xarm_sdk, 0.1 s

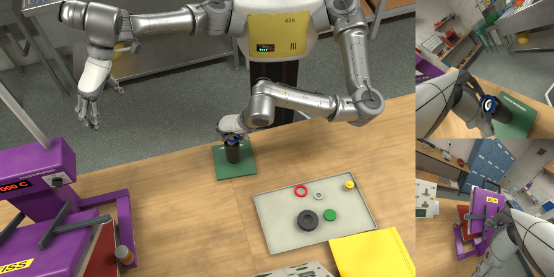R 629 -480 504, 0 0 -100, 87 -50 0, 104, tips 9 -10 133, 25 112 135, 7 113 135, -11 113 131. L 510 -173 164, -1 1 -100, 27 96 1, 25, tips 15 -21 122, 17 -77 123, 7 -48 69, -11 -46 62. Camera 1267 -87 1321, -54 -12 -83, -4 99 -12
right.set_servo_cartesian([629.1, -480.4, 504.3, 179.9, 0.0, 60.0])
right.set_gripper_position(850)
right.move_thumb(8.8, -10.0, 133.1)
right.move_index(24.9, 112.2, 134.9)
right.move_middle(6.5, 112.7, 135.3)
right.move_ring(-11.4, 113.1, 131.3)
left.set_servo_cartesian([510.0, -172.9, 163.7, 179.5, -0.5, 164.5])
left.set_gripper_position(204)
left.move_thumb(14.9, -21.2, 121.8)
left.move_index(17.1, -76.6, 123.0)
left.move_middle(6.6, -48.0, 69.5)
left.move_ring(-11.0, -45.6, 61.6)

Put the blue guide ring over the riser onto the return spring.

right.set_servo_cartesian([629.2, -479.9, 504.4, 179.9, 0.0, 60.0])
left.set_servo_cartesian([507.8, -181.3, 152.9, 180.0, -0.2, 164.8])
left.set_gripper_position(82)
left.move_thumb(14.8, -25.7, 121.3)
left.move_index(18.0, -72.7, 122.1)
left.move_middle(6.6, -48.1, 69.5)
left.move_ring(-11.0, -45.2, 62.1)
